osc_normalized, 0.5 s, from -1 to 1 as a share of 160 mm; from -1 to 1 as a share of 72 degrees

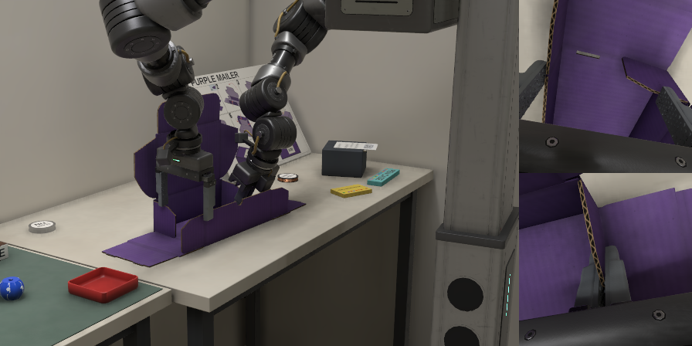R 442 -136 18, 47 -11 -88, -23 -97 0, 3. L 452 85 75, 6 -8 -99, 98 -18 7, 109. Base. Camera -332 1409 540, 41 -88 -25, -91 -42 0

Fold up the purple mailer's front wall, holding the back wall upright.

[0.000, 0.000, 0.000, -0.003, 0.006, -0.001, 0.72, 0.000, 0.000, 0.000, 0.000, 0.000, 0.000, -1.00, 0.000, 0.000, -0.001]
